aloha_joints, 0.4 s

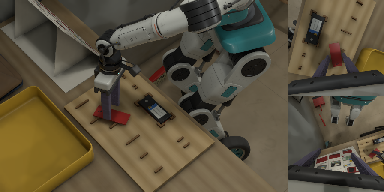R joints 112 19 -78 84 -70 110 -109, 436 -64 1094, 0 0 -100, 0 100 0, 128. L joints -54 139 29 99 105 -54 7, 490 342 828, 9 13 -99, 56 81 15, 55. Torso joints 306. Camera 574 1240 2041, -13 -60 -79, -97 24 -3
[-0.950, 2.432, 0.499, 1.733, 1.829, -0.943, 0.122, 0.43, 1.948, 0.331, -1.365, 1.473, -1.228, 1.916, -1.901, 1.00, 0.306]

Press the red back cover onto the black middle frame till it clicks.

[-0.983, 2.433, 0.487, 1.729, 1.802, -0.903, 0.145, 0.43, 1.948, 0.331, -1.365, 1.474, -1.227, 1.916, -1.901, 1.00, 0.306]
